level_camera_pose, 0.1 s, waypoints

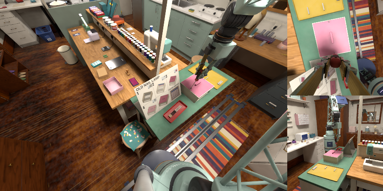R 406 491 511, 1 100 -1, 27 -2 -96, 31. Base. Camera 1565, 0 83 55, 100 0 0
R602623378501600499527498404031 B500500500

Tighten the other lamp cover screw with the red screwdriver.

R602624378500600500474500403000
